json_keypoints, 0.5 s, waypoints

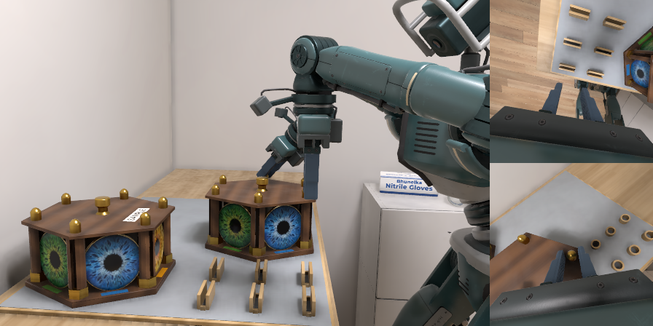R 453 -139 150, 56 -38 -74, -56 -83 0, 26. L 386 288 206, 0 0 -100, -6 -100 0, 36. Base. Camera 467 1045 373, 3 -99 -17, -100 -4 1
{"right": {"points": [386.1, -93.5, 238.4, 465.9, -119.5, 149.7, 440.4, -157.8, 149.8]}, "left": {"points": [386.0, 287.7, 326.4, 384.2, 260.3, 206.3, 387.5, 315.9, 206.5]}, "base": [0.0, 0.0, 0.000]}

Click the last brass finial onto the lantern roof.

{"right": {"points": [386.1, -93.3, 254.8, 465.7, -119.4, 165.9, 440.1, -157.6, 166.1]}, "left": {"points": [386.0, 287.7, 326.5, 384.3, 260.4, 206.4, 387.5, 315.9, 206.6]}, "base": [-0.2, -0.2, 0.000]}
